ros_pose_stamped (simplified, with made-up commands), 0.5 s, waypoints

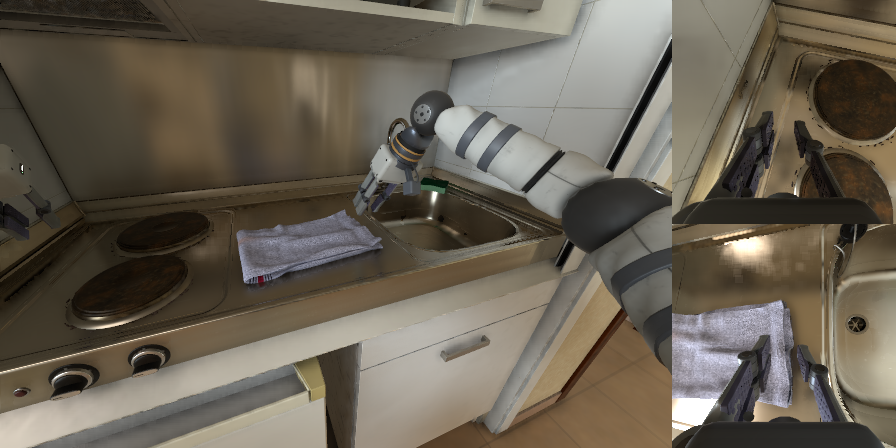R 604 -276 982, 47 22 -86, 4 -97 -22, 34. L 649 336 1015, 55 16 -82, 27 -96 -1, 26. Camera 133 -30 1197, 84 -29 -45, -33 -94 0
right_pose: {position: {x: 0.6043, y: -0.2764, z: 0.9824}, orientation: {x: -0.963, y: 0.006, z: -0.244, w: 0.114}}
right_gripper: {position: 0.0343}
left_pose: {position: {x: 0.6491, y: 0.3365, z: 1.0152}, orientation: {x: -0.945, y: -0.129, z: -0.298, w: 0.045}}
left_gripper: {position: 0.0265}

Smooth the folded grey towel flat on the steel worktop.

right_pose: {position: {x: 0.5474, y: -0.2756, z: 0.9384}, orientation: {x: -0.978, y: -0.002, z: -0.169, w: 0.125}}
right_gripper: {position: 0.0121}
left_pose: {position: {x: 0.6492, y: 0.3361, z: 1.0146}, orientation: {x: -0.944, y: -0.126, z: -0.301, w: 0.044}}
